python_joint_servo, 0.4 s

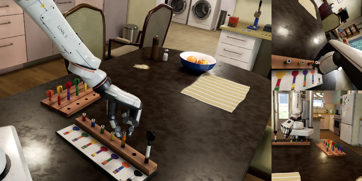R joints -15 4 139 -88 31 82, 522 19 95, -2 -26 -96, 99 -17 3, 2, tips 21 49 176, 23 79 178, 9 64 89, -14 60 80, -31 60 73. Torso joints 460. Camera 102 -638 659, 50 74 -45, 85 -51 11
arm.servo_j([-0.260, 0.066, 2.422, -1.535, 0.547, 1.439])
arm.gripper.move(0.002)
arm.move_thumb(0.021, 0.049, 0.176)
arm.move_index(0.023, 0.079, 0.178)
arm.move_middle(0.009, 0.064, 0.089)
arm.move_ring(-0.014, 0.060, 0.080)
arm.move_little(-0.031, 0.060, 0.073)
torso.move(0.460)

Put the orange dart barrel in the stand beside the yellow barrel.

arm.servo_j([-0.260, 0.088, 2.424, -1.584, 0.546, 1.495])
arm.gripper.move(0.000)
arm.move_thumb(0.022, 0.056, 0.174)
arm.move_index(0.024, 0.073, 0.176)
arm.move_ring(-0.014, 0.060, 0.079)
arm.move_little(-0.030, 0.059, 0.073)
